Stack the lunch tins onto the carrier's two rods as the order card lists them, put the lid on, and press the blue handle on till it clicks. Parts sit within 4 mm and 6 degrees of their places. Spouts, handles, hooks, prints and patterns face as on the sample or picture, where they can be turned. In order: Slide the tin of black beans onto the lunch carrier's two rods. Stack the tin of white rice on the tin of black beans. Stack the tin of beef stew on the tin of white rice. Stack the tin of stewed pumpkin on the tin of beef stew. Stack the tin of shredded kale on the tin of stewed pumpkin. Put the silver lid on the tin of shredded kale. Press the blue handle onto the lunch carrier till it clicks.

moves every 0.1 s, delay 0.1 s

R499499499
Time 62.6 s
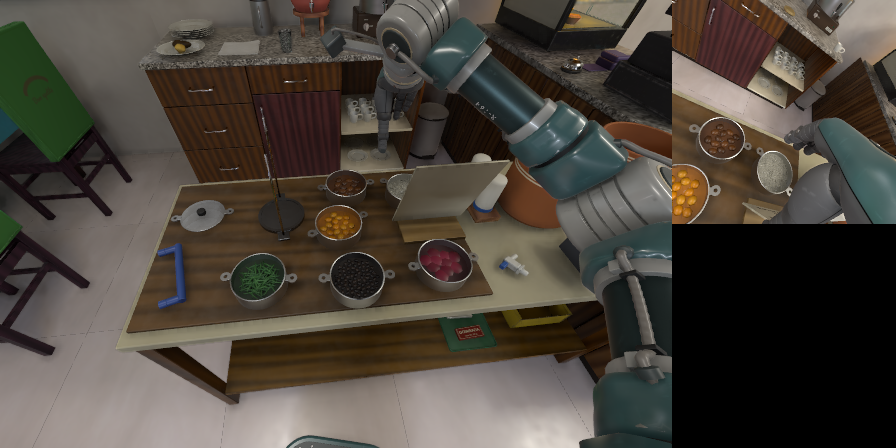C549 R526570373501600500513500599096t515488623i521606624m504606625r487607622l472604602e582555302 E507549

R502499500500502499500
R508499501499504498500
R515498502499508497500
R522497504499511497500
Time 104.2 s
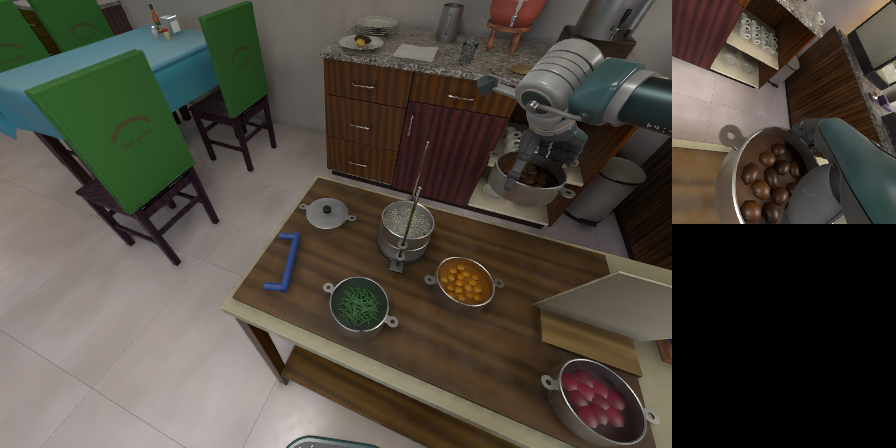C549 R597583358508599489582500557096t515477618i522611620m504610624r487606621l472603603e608528273 E507549

R477468500500518499500t495526506i498475506r501490502
R472474500500519499500
R465482500499519500500e468485524
R459488501499519500500e462481523
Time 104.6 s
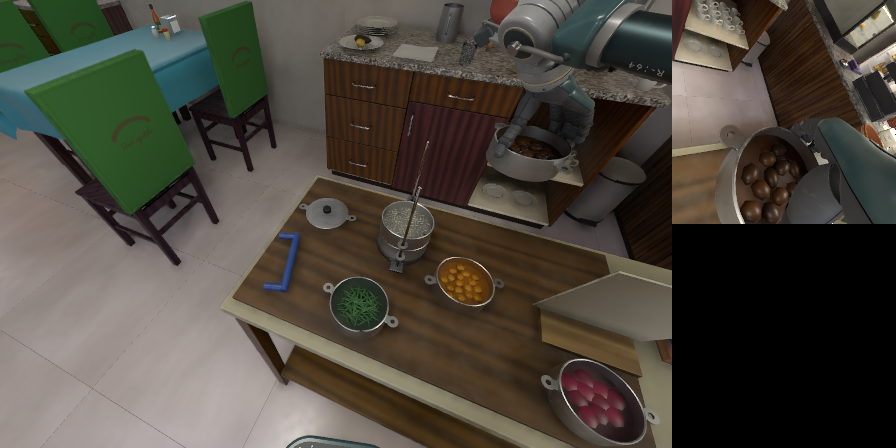C549 R589569359505599488594500533096t515477618i522611620m504610624r487606621l472603603e599522281 E507549

R453494501500518500500e457480523
R449498501500518500500t496525506i498474506m502478502r501490503e456486523
R447501500500518500500e453490523
R448502500500518500500e454497522
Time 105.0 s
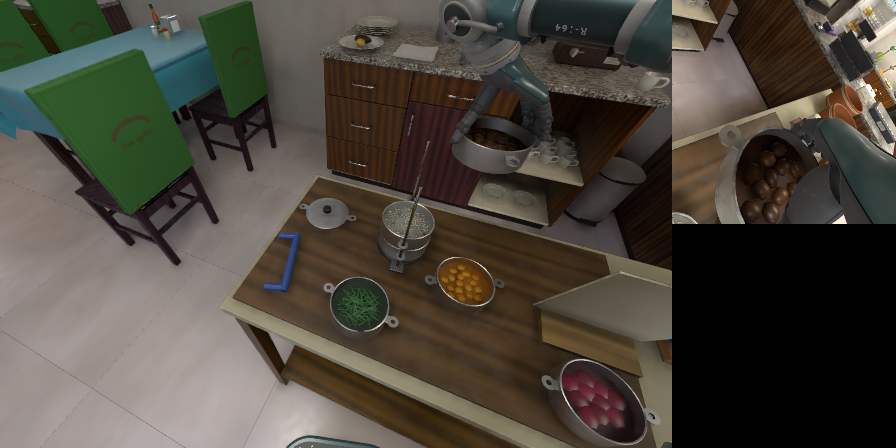C549 R570567360501599486600500507096t515477618i522611620m504610624r487606621l472603603e582514290 E507549

R454500500500517500500e460504520
R461500500500514500500e466507517
R471500500500510500500e473505512
R480500500500507500500e479502507
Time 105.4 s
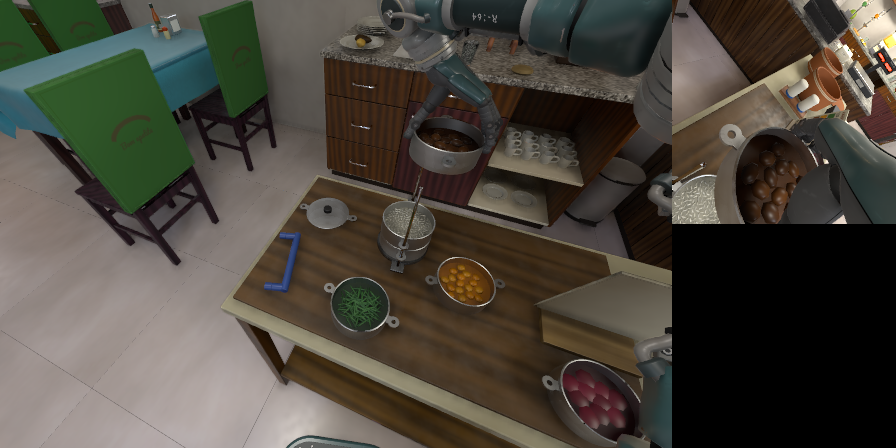C549 R551568360498599487598500483096t516477618i521611620m504610625r488606622l472603603e566514298 E507549

R489499499e487500504
hold
hold
hold
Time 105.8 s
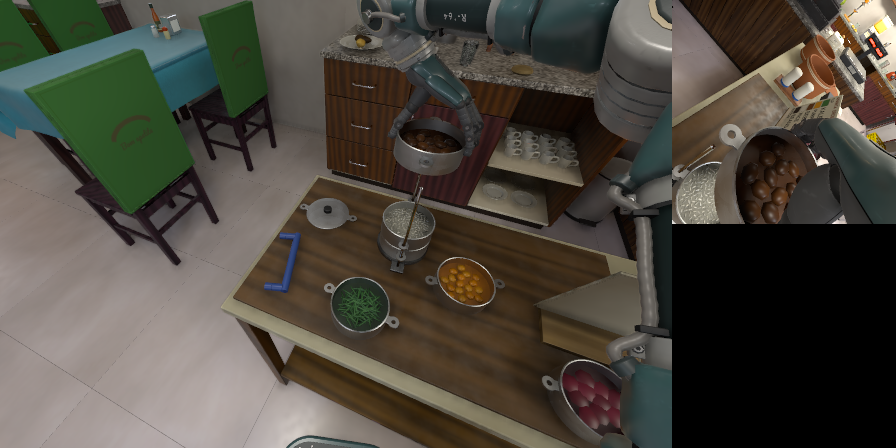C549 R546568360497599487597500476096t516477618i521611620m504610625r488606622l472603603e560514299 E507549

hold
R499507499501499500500
R500515498502499499500t496526506m502478502
R501521498503499499500
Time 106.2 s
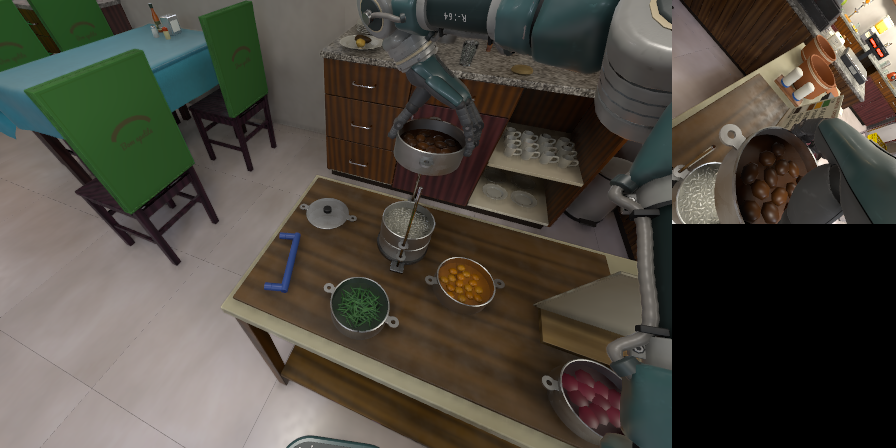C549 R546569361497599487597500477096t516477618i521611620m504610625r488606622l472603603e561514299 E507549

R500522498
R499519498501499500500
R499513499
R499508499
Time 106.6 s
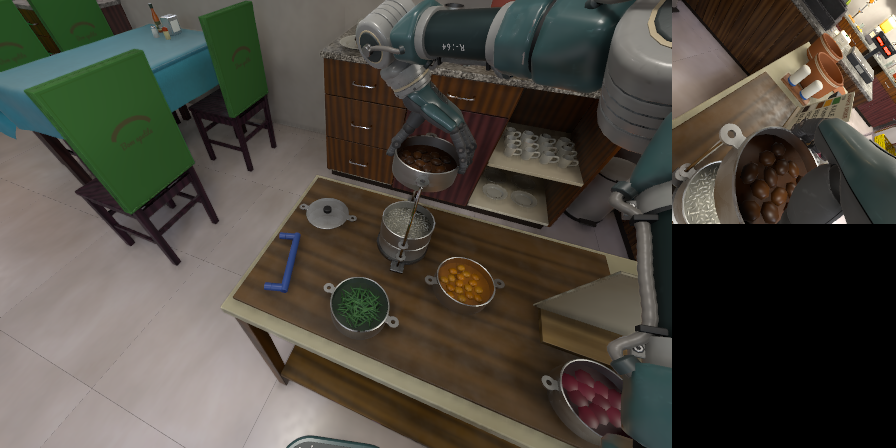C549 R546579360498599490598500478096t517477618i521611620m504610625r488606622l472603603e563517300 E507549

R499507499
R499506499
R499505499
hold
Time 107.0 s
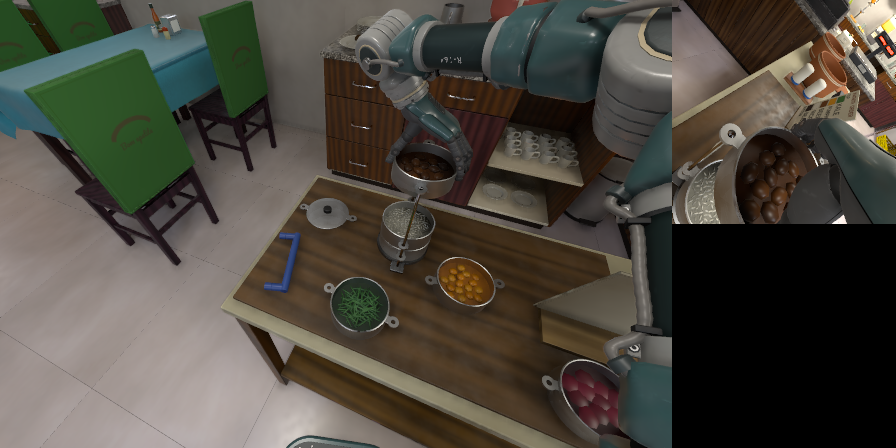C549 R547582361498599490598500479096t517477618i521611620m504610625r488606622l472603603e564518301 E507549

hold
hold
R499507498
R499517499
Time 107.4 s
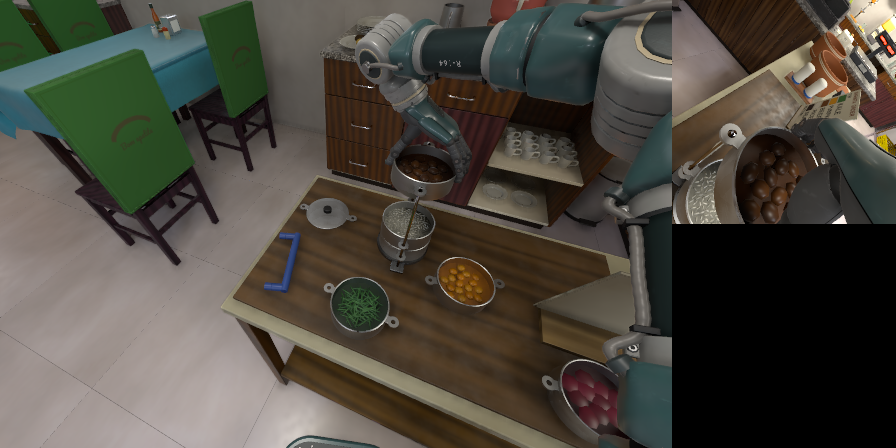C549 R547583360498599490598500479096t517477618i521611620m504610625r488606622l472603603e564519301 E507549

R499527499
R499533499
R499539499
R499542499e496520508
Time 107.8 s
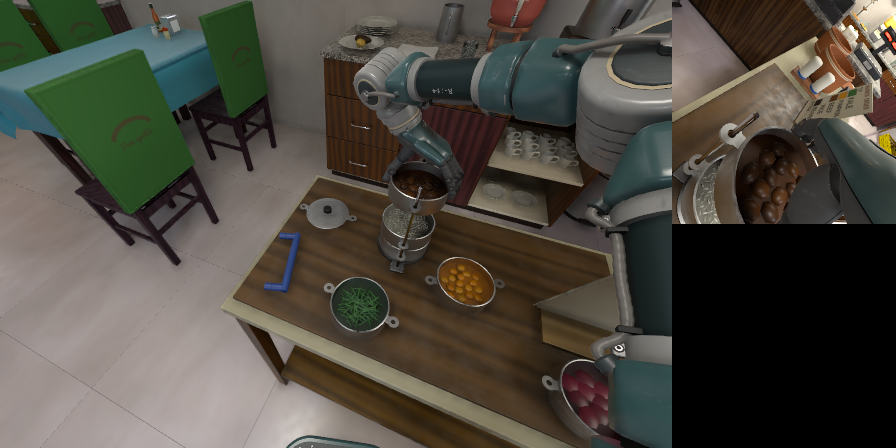C549 R547596360498599490598500479096t517477618i521611620m504610625r488606622l472603603e564524303 E507549

R498538498
R498530498
R499520499
R499513499e501515504
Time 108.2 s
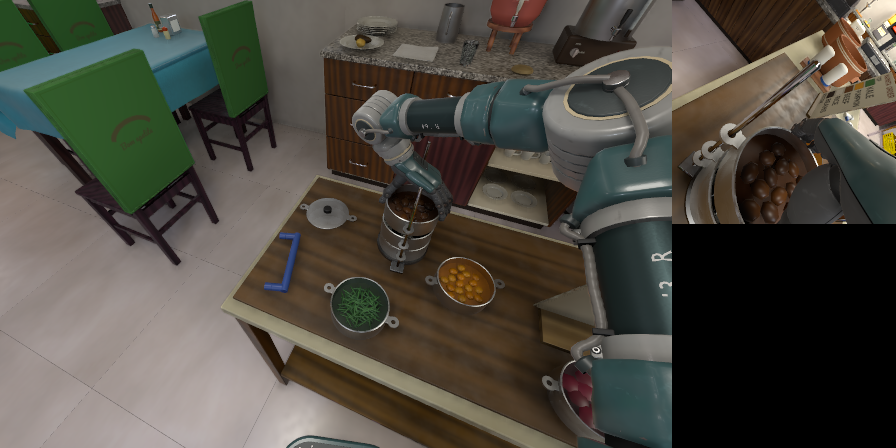C549 R546611360498599490598500479096t517477618i521611620m504610625r488606622l472603603e564531306 E507549

R499506499
hold
hold
Rt500523506i499480505m502483502r501493502l500499501
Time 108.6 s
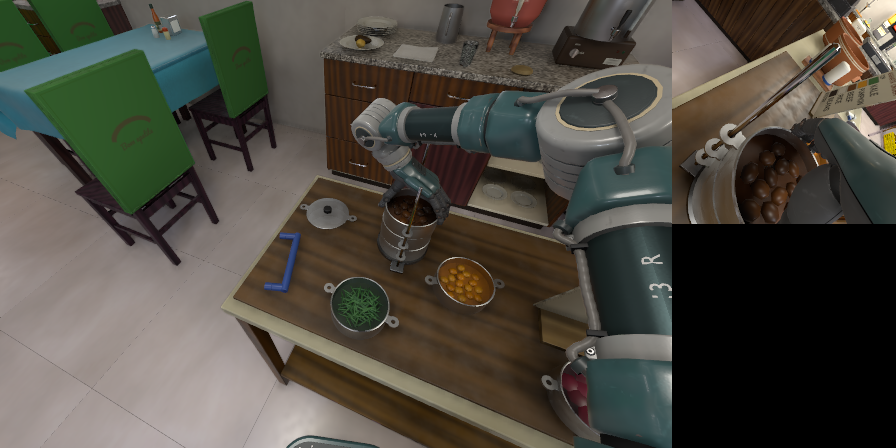C549 R547613361499599490598499479096t517477618i521611620m504610625r488606622l472603603e564535307 E507549

R499501499t497507502i499493502m501494501r500498501l500500501
R499500499t500499500i500501500m500501500r500501500l500501500
R499498499t499498499i500501500m500501500r500501499l500502499
R500491498500503500500t499498498i500500499m500501499r500501499l500503498
R501482497500507500500t499498498i500500499m500501498r500502499l500504497
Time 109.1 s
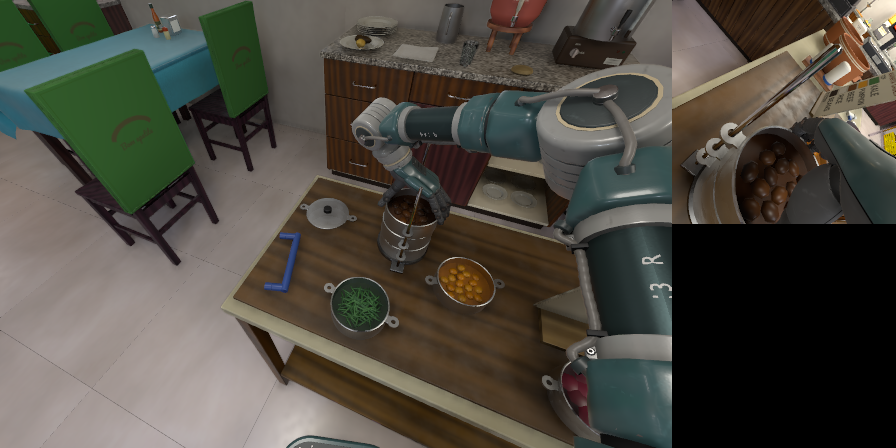C549 R547613361498599490598500479096t518475618i522615619m504613624r487608621l472603603e564535306 E507549

R505473495500511500500t499497497i500505496m500506495r500507496l500508494
R511469491500513500500t496494495i499512492m500512490r500515490l499513490
R522471485500515500500t496493494i499512491r500512491l499513490
R531474479499517500500t500495495i499507494m500508492
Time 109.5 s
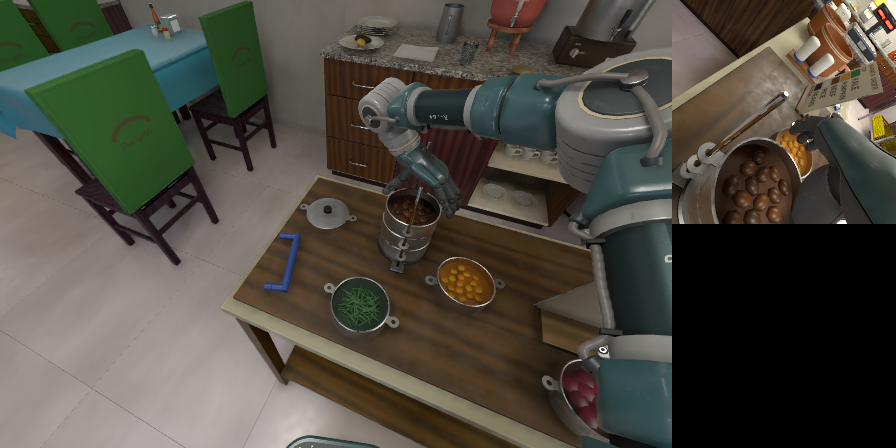C549 R549604359497599490594500465096t516471614i522619615m504618619r487615617l472609599e567530305 E507549

R538478474499518501500i500502499m500504497r500506495l498508492
R538482471499518501500t502500500l499505495
R534491468499518500500m500501500l499504496
R528501465499518500500e531497479
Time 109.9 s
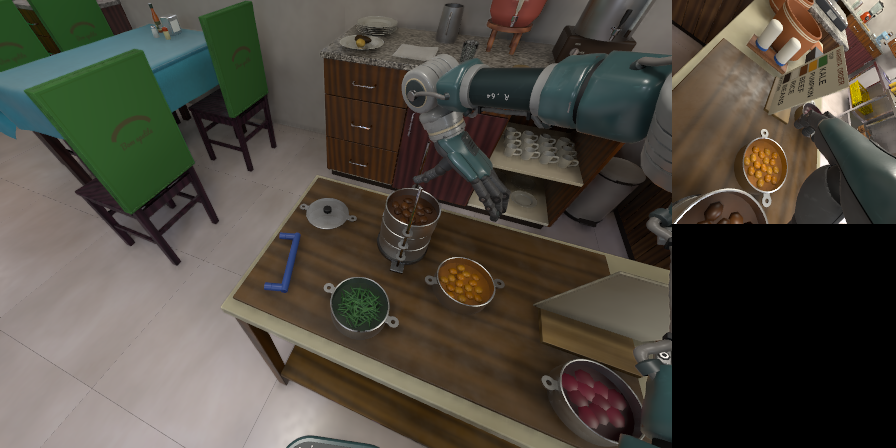C549 R564595349493599491582501443096t516466610i521626610m504627612r487625609l471620589e580525297 E507549

R520514463499518500500
R514523463499518500500
R509533469499517501500
R506540479499517501500
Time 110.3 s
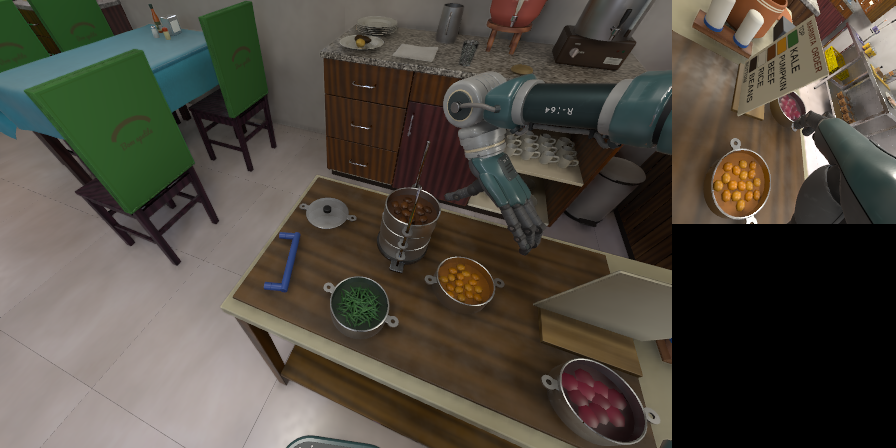C549 R573599334491599492564500424096t515467610i521626611m504627612r487626608l470622587e593525288 E507549

R502546489499518501500
R500548496499517500500
R499544499500515500500e499524508
R499537499500513500500e497520508
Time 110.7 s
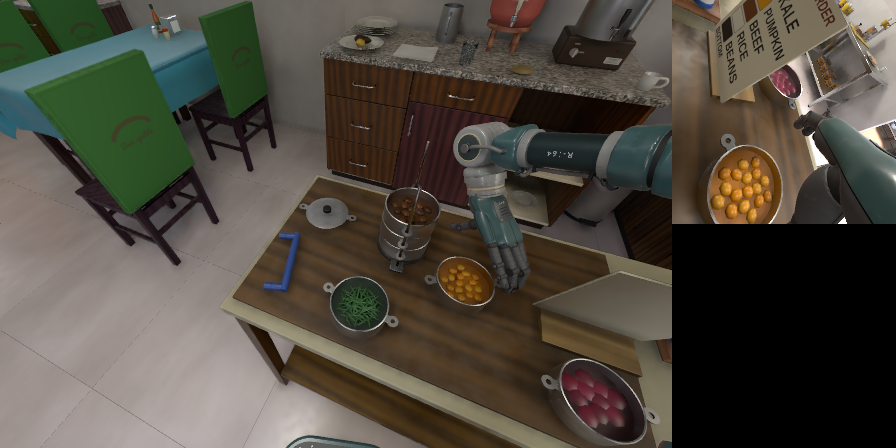C549 R575618329488599494543500410096t515467610i521626611m504627612r487626608l470622587e598535288 E507549

R499527499501510501500
R499519499501506501500
R499509499500503500500
R499502499
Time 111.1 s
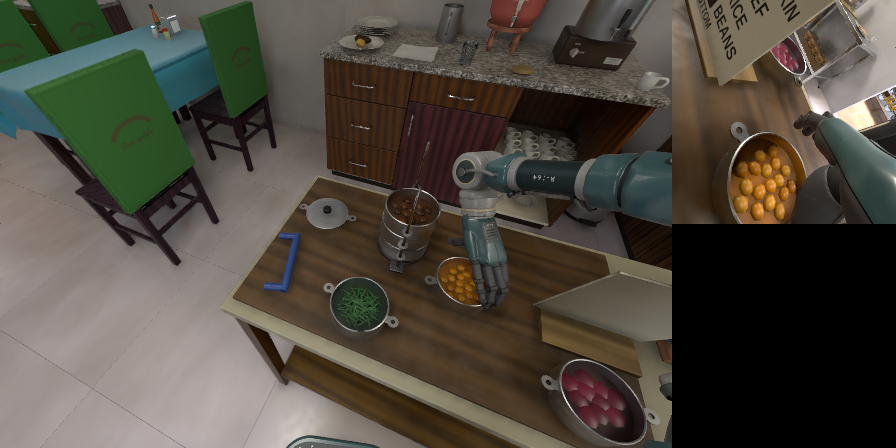C549 R575631329487599496529500404096t515467610i521626611m504627612r487626608l470622587e597542290 E507549

R499499499500500500500
hold
R499500498
R497506496500499500500e503508498
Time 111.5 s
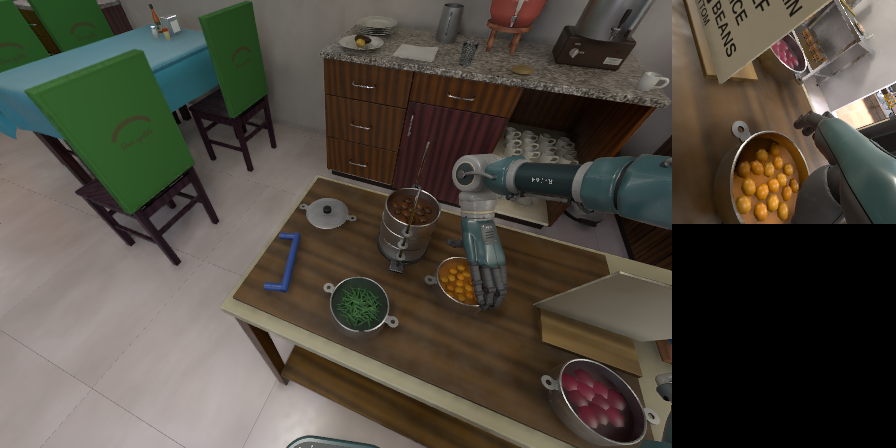C549 R575631329487599496528500404096t515467610i521626611m504627612r487626608l470622587e597543290 E507549

R496514494e504515498
R497517495e502517500
R499514498e499512502
R499508499
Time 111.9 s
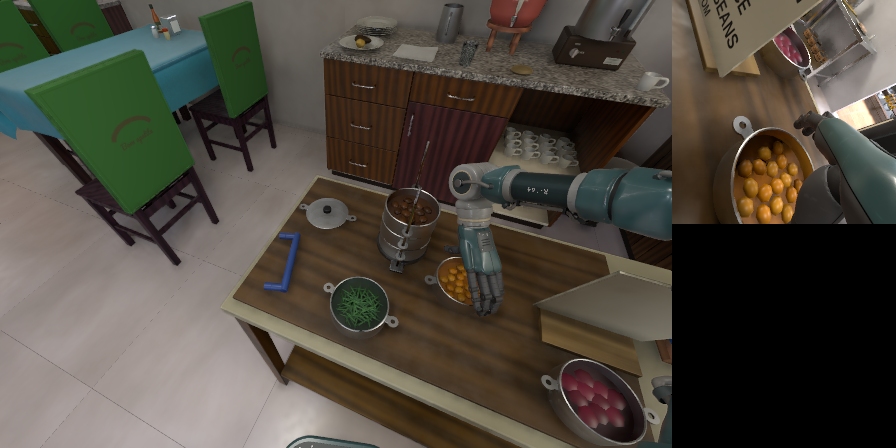C549 R574636327487599496529500404096t515467610i521626611m504627612r487626608l470622587e598547290 E507549

hold
hold
hold
R499500500t500503502i500495503m500496502r500498502l501497503
Rt500506504i500493505m500494504r500496504l501495505
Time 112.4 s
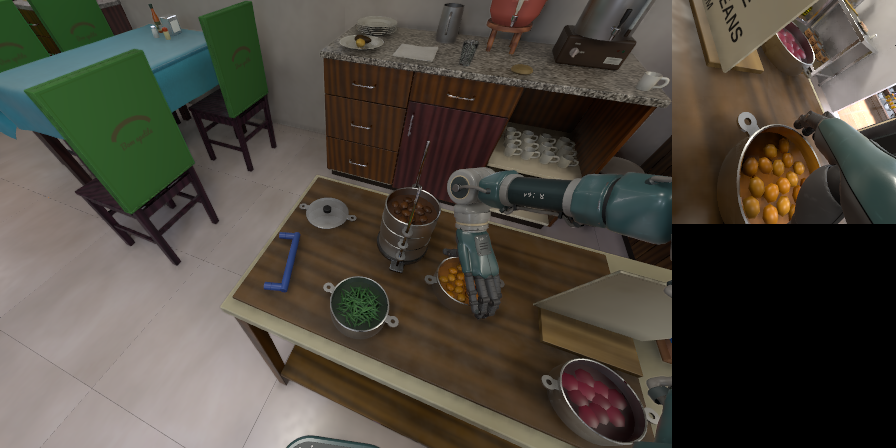C549 R574638327487599496529500404096t515467610i521626611m504627612r487626608l470622587e598548290 E507549

Rr500496504
Ri500495504m500496504r500495504l501497503
Ri500495503m500496503r500494504l501497503
Rt500502501i500499501m500495504r500494504l501497503
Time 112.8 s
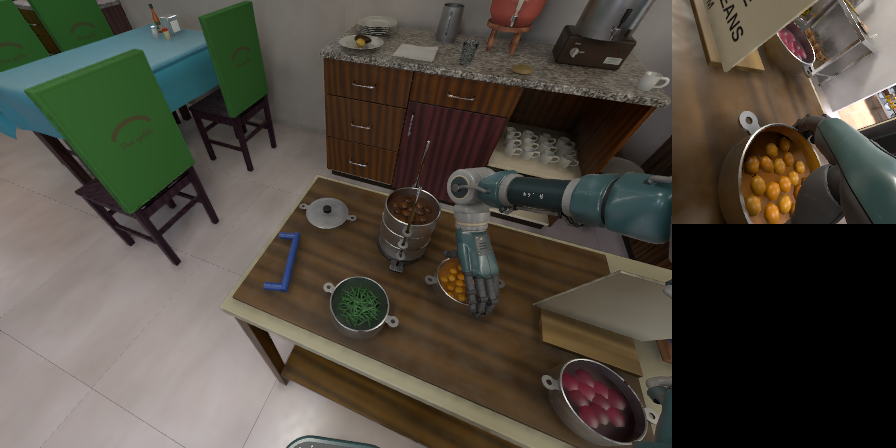C549 R574638327487599496529500404096t516472614i521619616m504621616r487622612l471617592e598549290 E507549

Rt499502501i500500499m500494503r500495504l500496504
Rt499504502i500501499m500495503r500495503l500495504
Rt500504502m500495503r500495503l500495504
Rt500504502i500501499m500501500r500494503l500496503
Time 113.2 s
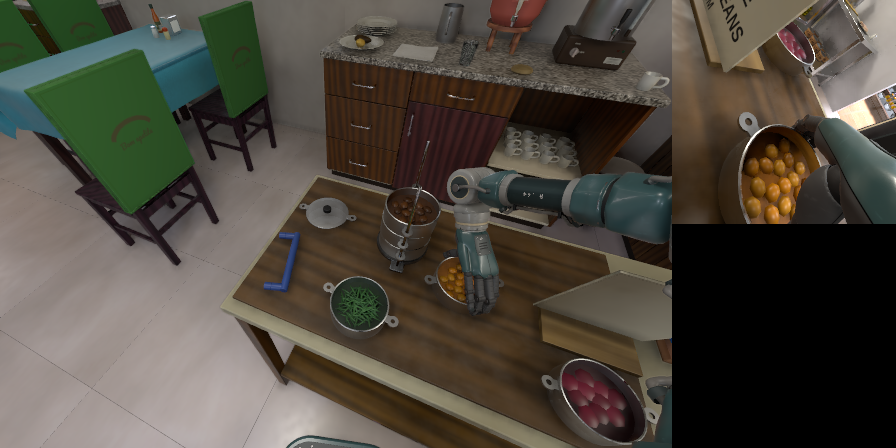C549 R574638327487599496529500404096t515475615i521618616m504615620r487615617l472612596e598549290 E507549

Rt500511504i500495502m500497500r500499501l500499501
Rt501525508i500487505m500492501
Rt502537508i499481507m500488502r500498500
Rm500487502
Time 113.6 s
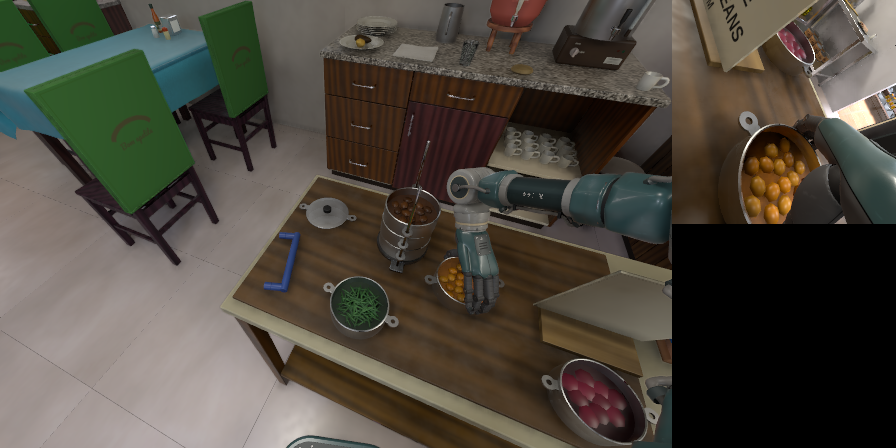C549 R574638327487599496529500404096t515481618i521616617m504614621r487612619l472610599e598549290 E507549

Rt501536506i499481506m501485503r500493502l500498501
Rt500535505m501484503r501495502
R499499499500499500500
R499490499500496500500t499535505
R499478499500493500500
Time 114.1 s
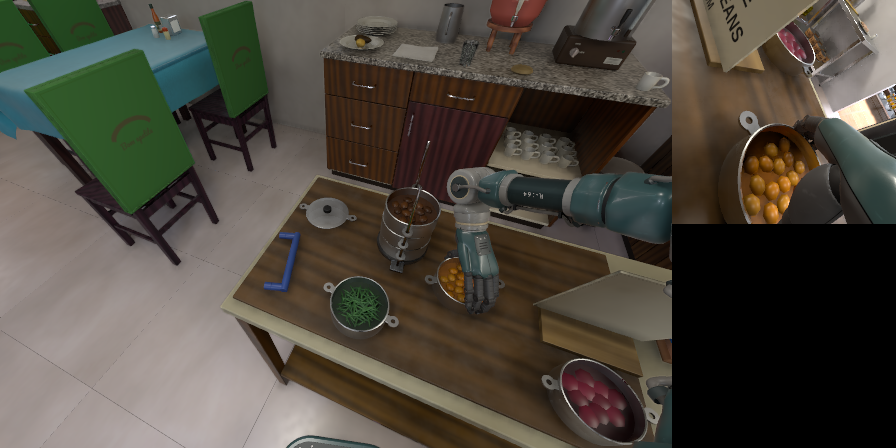C549 R574638327487599496530500405096t516483619i521615617m504614621r487611619l472608600e598548290 E507549

R498464500500489500500r501494502
R497453501500485500500
R496446503500483500500
R495443504500482500500e496469496
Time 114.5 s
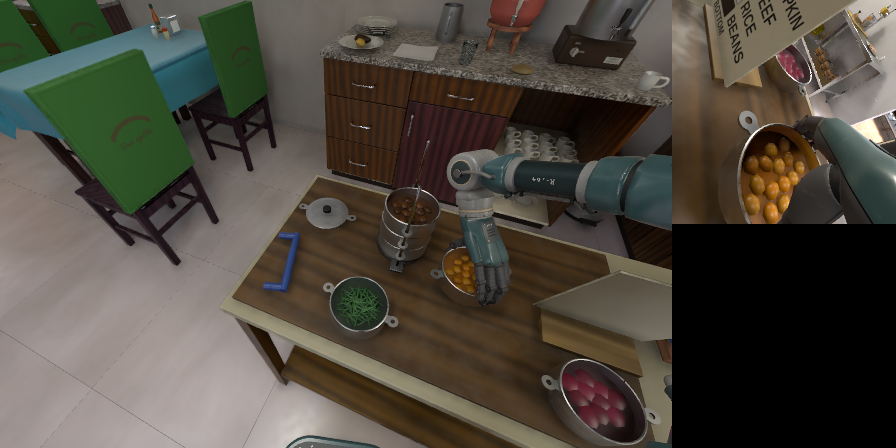C549 R573625327487599494544500410096t517483620i521615617m504614621r487611619l472608600e599541288 E507549

R493443506500481499500t497534505
R491443507500480499500
R491444508500481500500
R491444509500481500500t496533504m501483503r501493502e486468497
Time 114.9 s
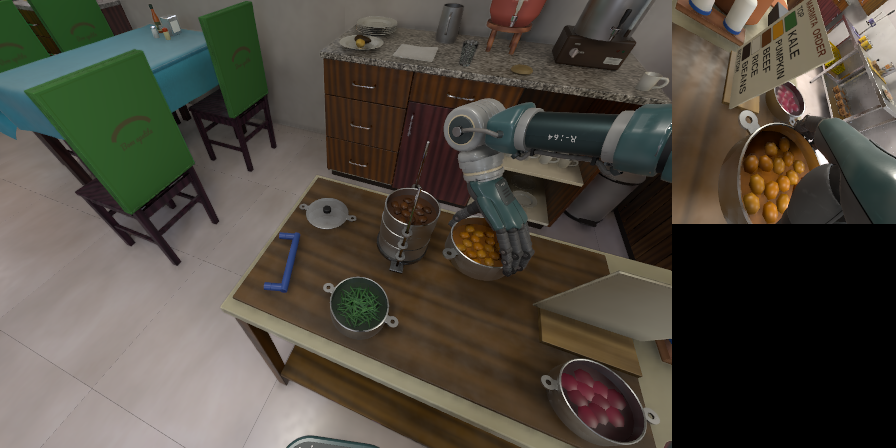C549 R571602330490599491567500426096t517484620i521616617m504615621r487611619l472608600e597529287 E507549

R490444509500481500500e482463496
R489445510500481499500e481466496
R487452513500481499500e479471498
R484460516500480500500t495532504m501482503r502492502e477476501
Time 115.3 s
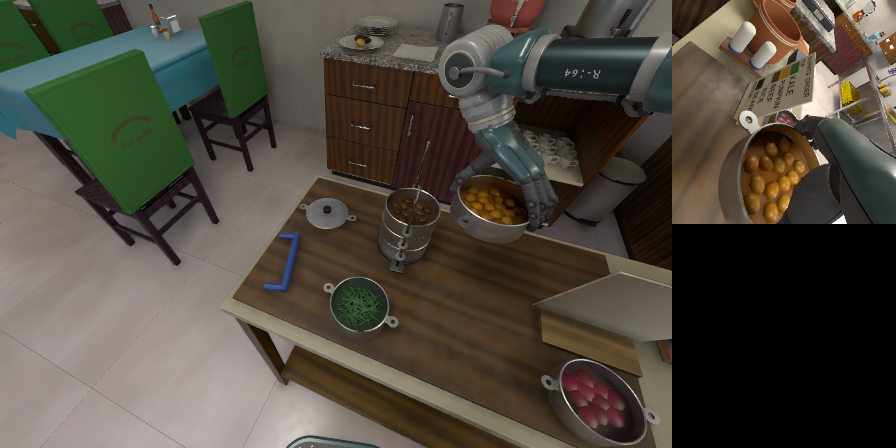C549 R568579334493599488585500447096t516484620i521616617m504615621r487612619l472608600e590515285 E507549

R480469521500481500500e474481505
R477478525501481500500e469483508
R474488529501481499500e467491512
R471496531501481499500e469501517
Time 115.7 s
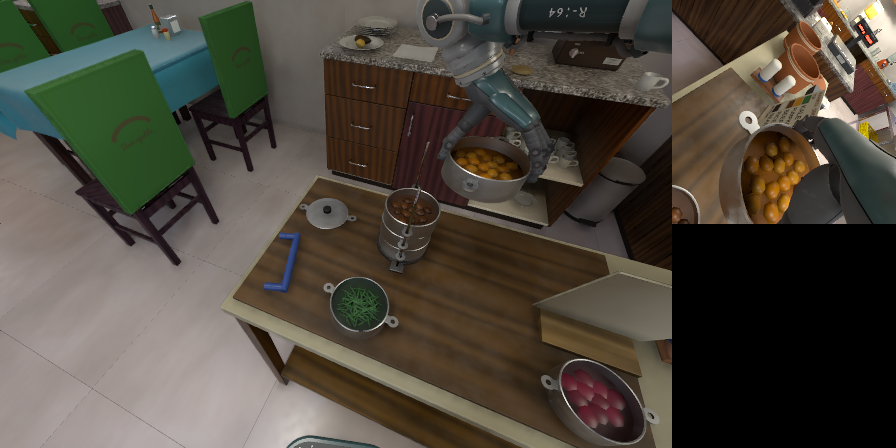C549 R561566343496599486596500472096t516484620i522616617m504615621r487612619l472608600e579506286 E507549

R471503532500483500500e472508519
R474507529500485500500t495531504m501481503e475510518
R480507522501489500500
R485505514501493500500
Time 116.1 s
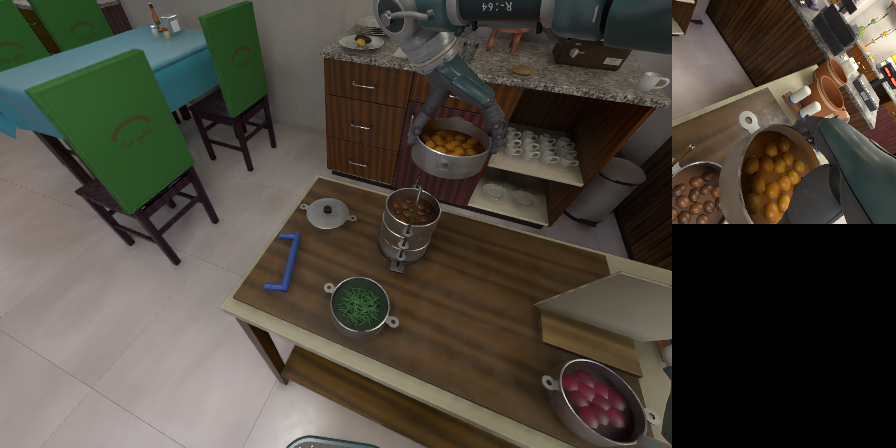C549 R550566356500599485600500497096t515484620i522616617m504615621r487612619l472608600e567507293 E507549

R492502506e496509507
Rt496530504e500507504
R500499499501500500500
hold
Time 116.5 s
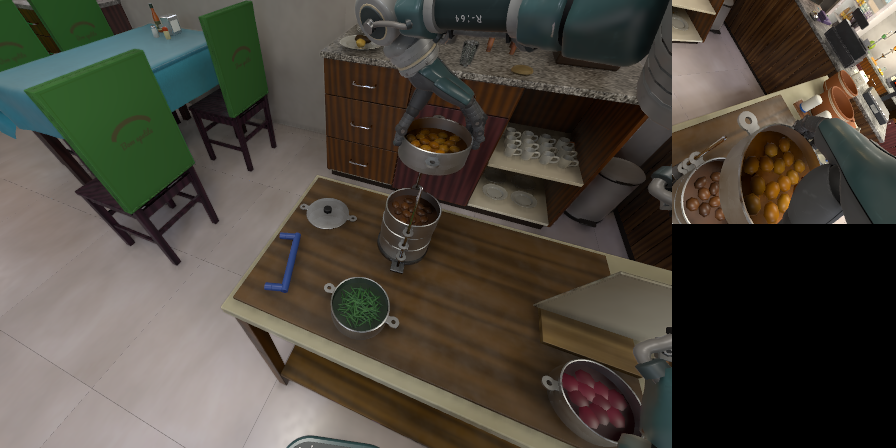C549 R547568361501599486600500504096t515484620i522616617m504615621r487612619l472608600e565510296 E507549

hold
R497506499
R496515500500500501500
R496522500t496529504r502491503
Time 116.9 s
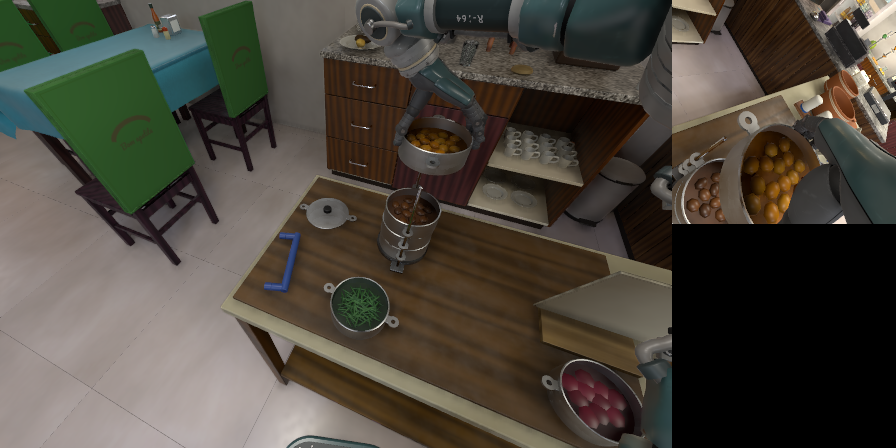C549 R546569361501599487600500504096t515484620i522616617m504615621r487612619l472608600e565510296 E507549

R497523499
R497519498501500500500
R498513498t497528504i498480506r501490503
R498508499
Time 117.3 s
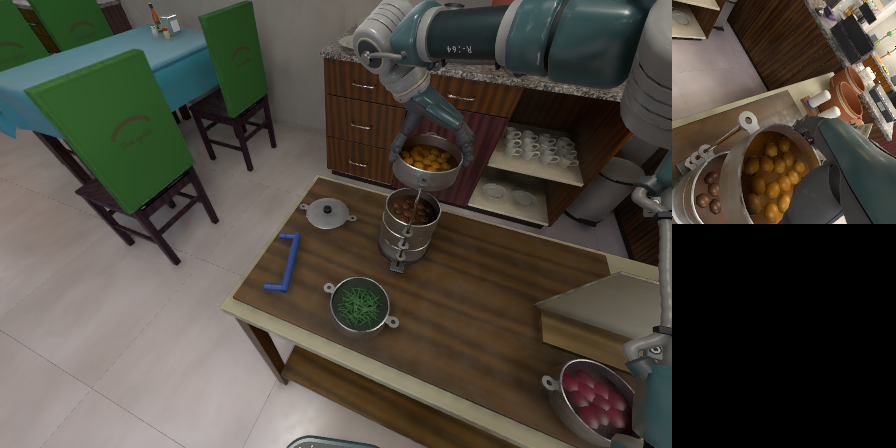C549 R545579361500599487600501504096t515484620i522616617m504615621r488612619l472608600e565514298 E507549

R499507499
R499506499
R499506499
hold
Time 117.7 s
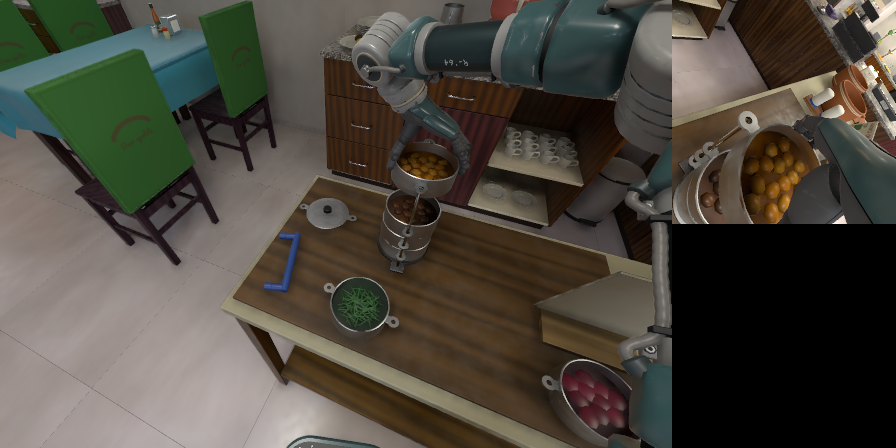C549 R545582361500599487600501504096t515484620i522616617m504615621r487612619l472608600e566516299 E507549

Rt496527504m501480503r502489503
hold
hold
R499506499
R499515499
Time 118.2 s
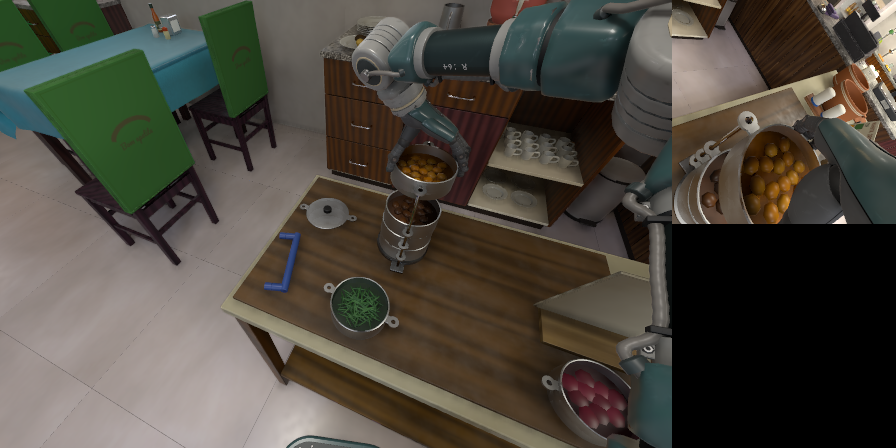C549 R545584361500599487600501504096t515483620i522616617m504615621r487611619l472608600e566517299 E507549

R499525499
R499530499
R499530499
R499527498
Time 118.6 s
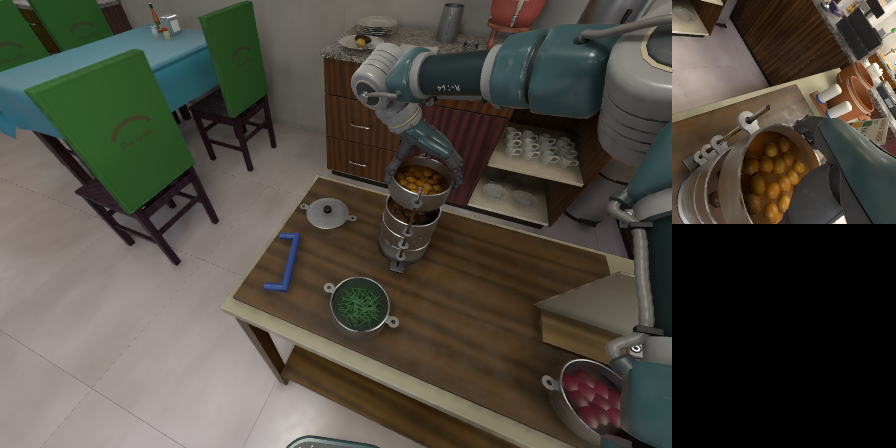C549 R545593361500599487600501504096t515483620i522616617m504614621r487611619l472608600e566521301 E507549

R499520498e497509505
R499513499t497527504i497480506
R498505499
hold
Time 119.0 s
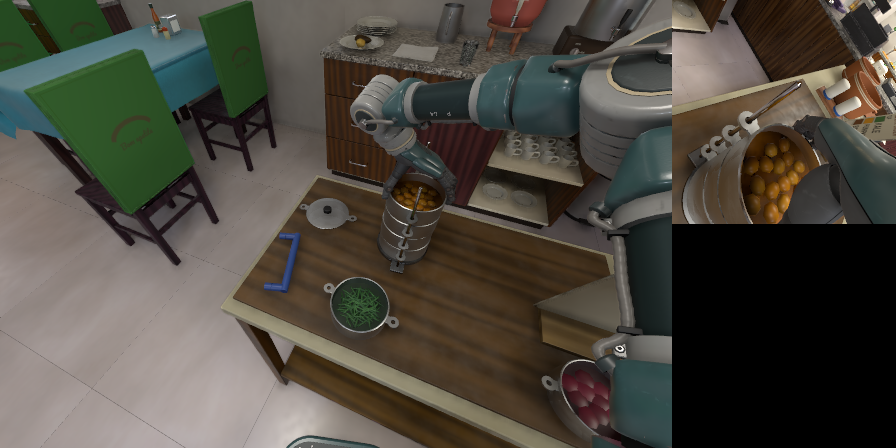C549 R545603361500599487600501504096t515483620i521616617m504614621r487611619l472608600e566525303 E507549

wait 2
Rt498514503i499490504m501490502r501494502
Rt501500500i500500501m500500501r500500501
R499499499t500499499i500501499m500501499r500501499l500501499
R499497499t499498499i500501499m500501499r500501499l500502499
R498488499500497500500t499498499i500501499m500501498r500502498l500503498
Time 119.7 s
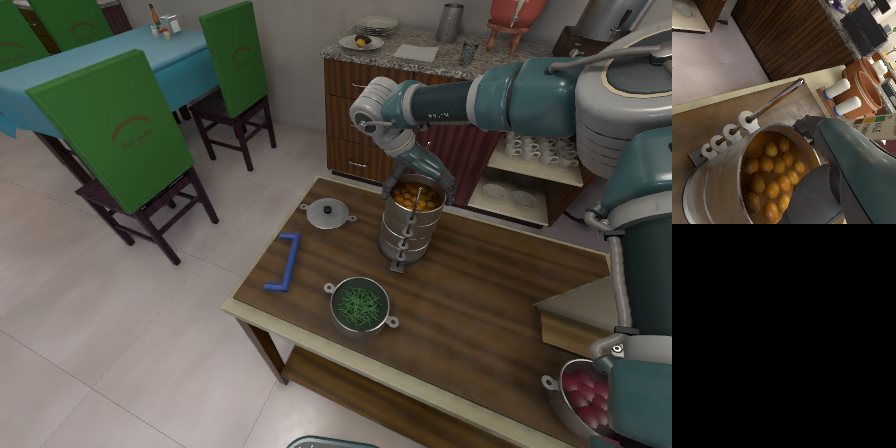C549 R545603361500599487600501504096t517482619i521618616m504616621r487613619l472608599e566525303 E507549

R495478499500494500500t498498499i500502498m500502498r500503498l500503498
R485470498500490500500t502490494i500509492m500508493r501508494l500509492
R473469497500487500500t502487492i500509492m500510491r501512491l499509492
R458475497500485500500t499491494i500507495m500508494l499508493
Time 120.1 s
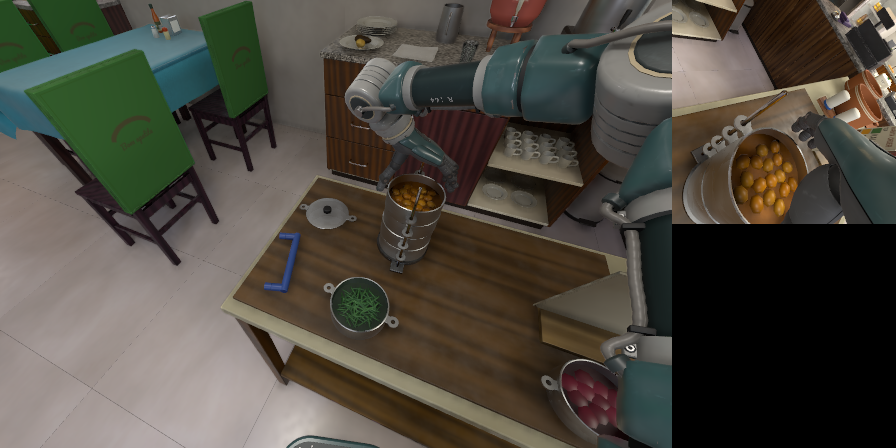C549 R541594361501599487599501515096t517475616i521623611m504621616r487618615l472615594e565521302 E507549

R449483496500485500500t498496496i500502499m500503497r500506495l499505495
R445490493500484500500i500499502
R447496487500483500500i500498502
R456505477500482500500t500499499e483494499
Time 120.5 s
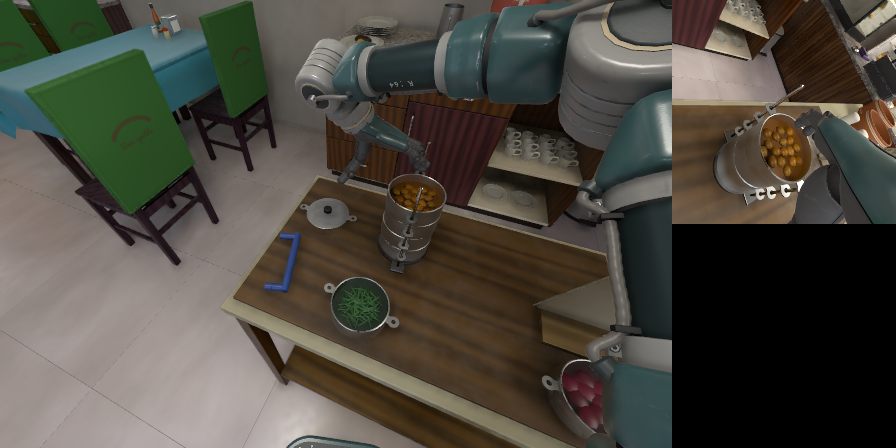C549 R521587359504599487593501537096t515468611i521627609m504626611r488626608l470622588e556517302 E507549

R468513468500482500500e493493497
R484522461500483500500m500500501
R495529456500484500500
R503532454500485500500
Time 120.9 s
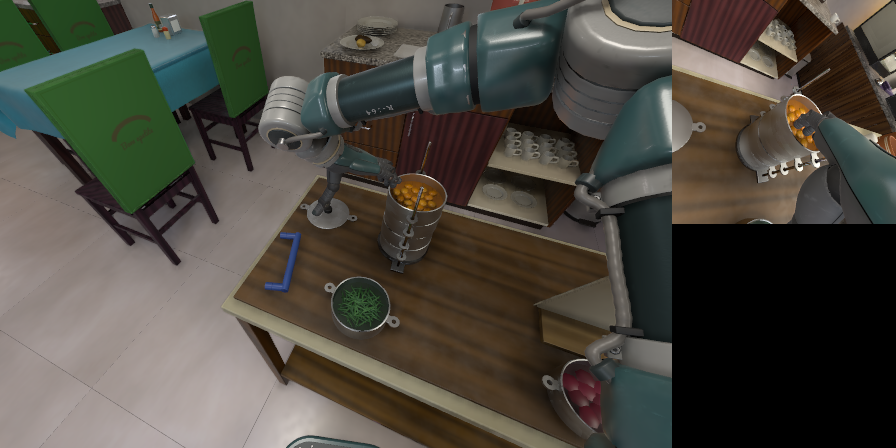C549 R510594346508599489581500559096t515467610i521626610m504627612r488627608l470622587e553514301 E507549

R505533453499485500500e521516504
R505533454499486500500e519520506
R505534455499486500500e513519506
R505535457500485499500e511526508
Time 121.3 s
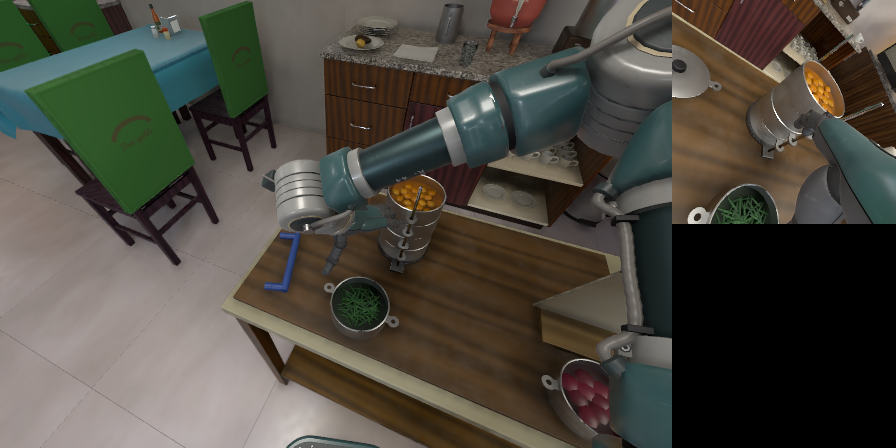C549 R512608327510599491566500575096t515467610i521626610m504627612r488627608l470622587e561518302 E507549

R504538461500485499500e512540512
R503539472500487500500e510544511
R501537483500489500500e508542509
R500529492500491500500e508537505
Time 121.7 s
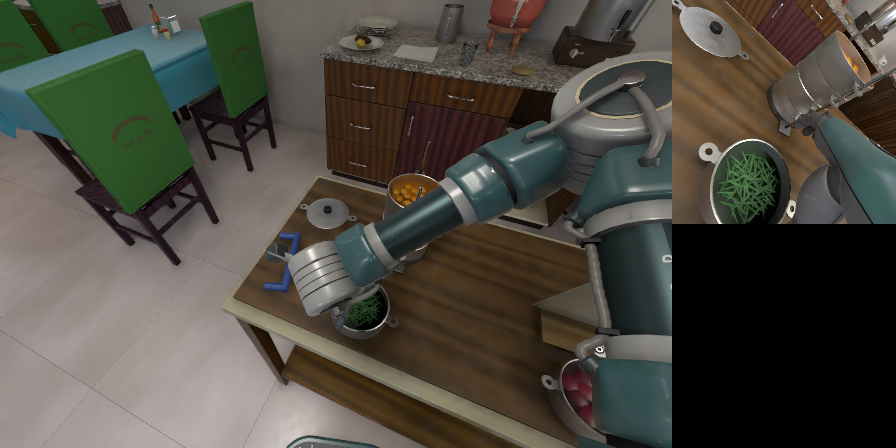C549 R514624313512599494549500587096t515467610i521626610m504626612r488627608l470622587e565532306 E507549

R499520496500494500500e507524503
R499511499
R499504499500499500500
R499500499
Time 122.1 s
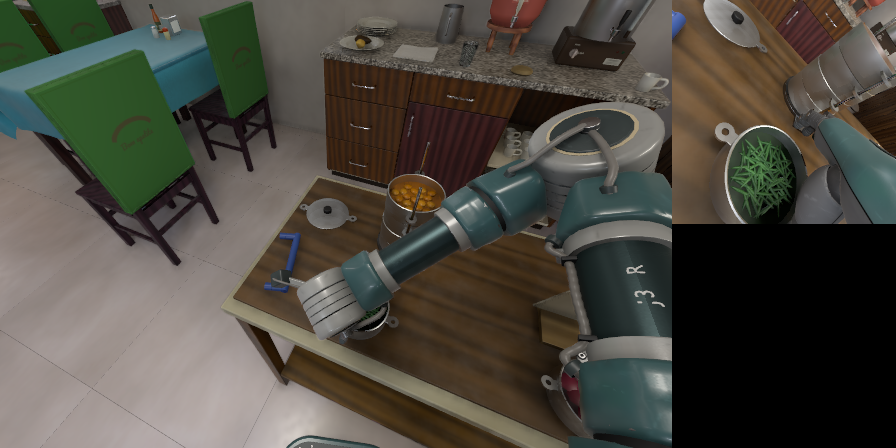C549 R514632312512599494543500590096t515467610i521626610m504626612r488627608l470622587e566543308 E507549

hold
R499499501
R499502505
R499505508
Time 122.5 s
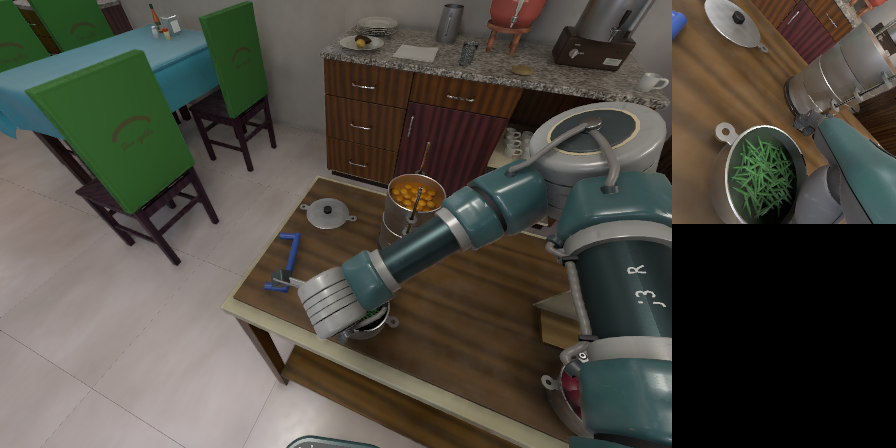C549 R514632312512599494543500590096t515467610i521626610m504626612r488627608l470622587e567543308 E507549

R499510506
R499514503
R499514500
R499511499
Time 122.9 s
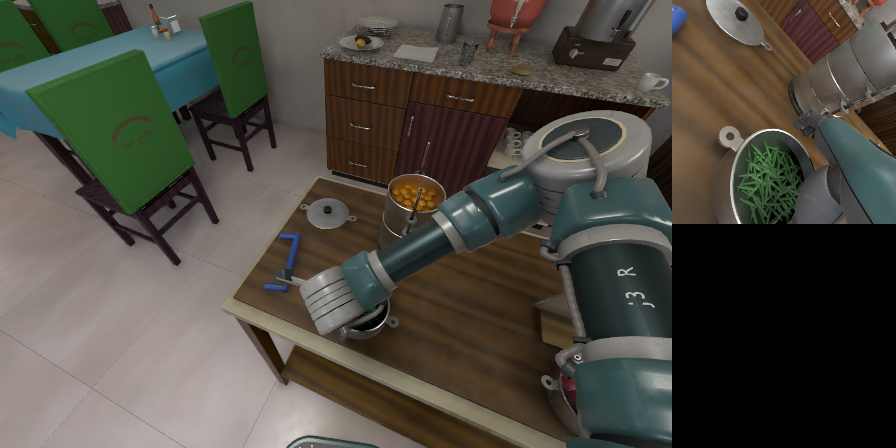C549 R514636315512599494543500590096t515467610i521626610m504626612r488627608l470622587e566545308 E507549

hold
hold
hold
R499500499t500506504i500496504m500494504r500496504l501495505
R499501499
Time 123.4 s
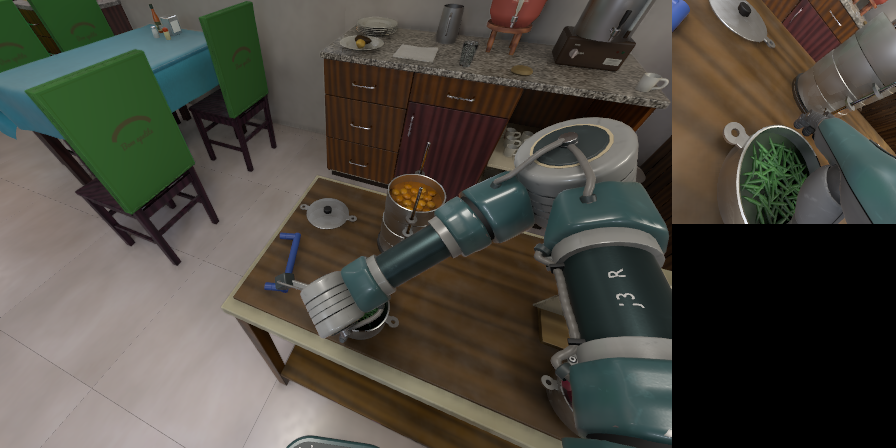C549 R514638315512599494543500590096t515467610i521626610m504626612r488627608l470622587e566547308 E507549

Ri500495504m500495504r500495504
Rt500498499i500494505m500495504r500494504l501497503
Rt500497497i500494504m500495503r500494504l500497503
Rt500496497i500494504m500495503r500495504l500496504
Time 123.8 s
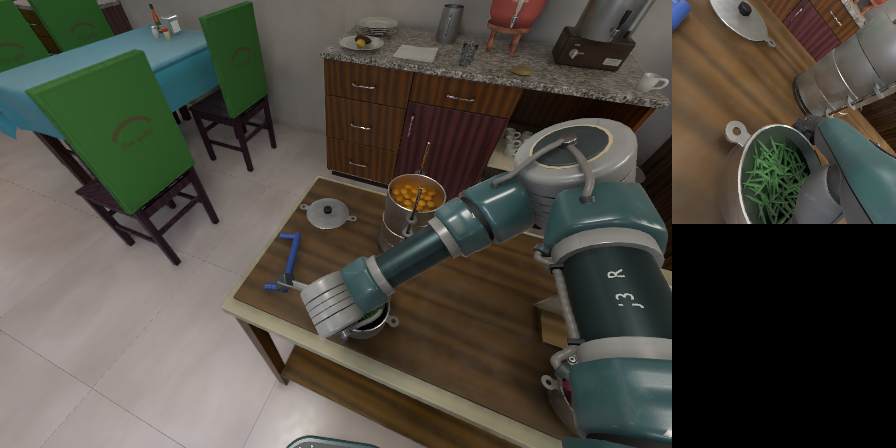C549 R514639315512599494543500590096t515470612i521620616m504619618r488620613l472616593e566548308 E507549

Rt500498499i500498501m500495503r500495503l500495504
R499500499t500499499m500496503r500495503l500495504
Rm500496503r500495503l500495503
Rm500495503r500496503l500495503
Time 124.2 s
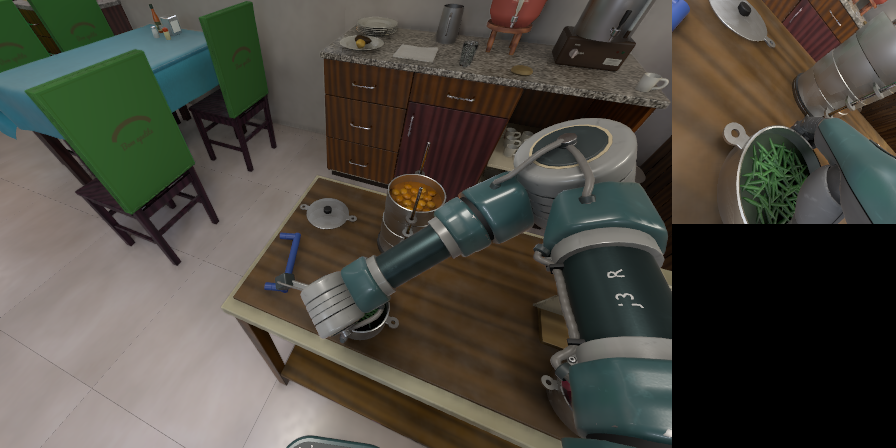C549 R514639315512599494543500590096t515467610i521617618m504613621r488613618l472610598e566548308 E507549

Rm500495503r500495503l500495503
Rt500506504i500495502m500498500r500497501l500499501
Rt500518511i499488505m500495500
Rt501528514i499482506m501491500
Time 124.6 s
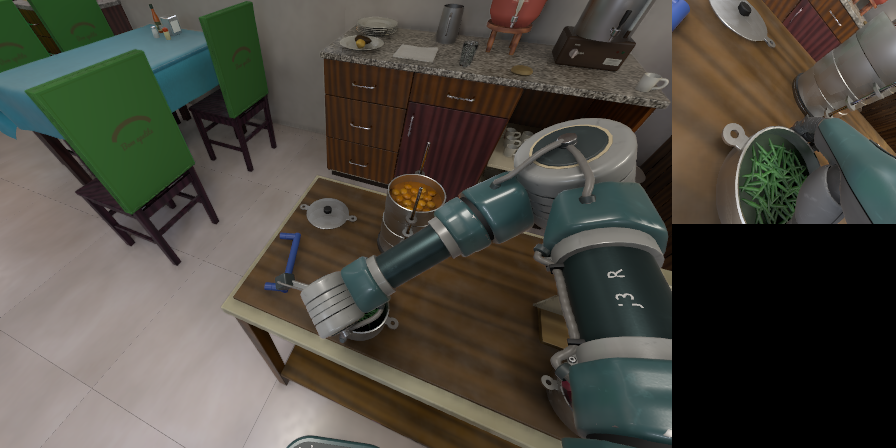C549 R514639315512599494543500590096t515468610i521615618m504611623r488608621l472606601e566548308 E507549

Rt501521509i499487504
Rt500522507i500480507m501484504r500497501l500497502
R499499500t498522506i500479507m501483504r500495501l500496503
R499491500500503500500i499477507m501482504
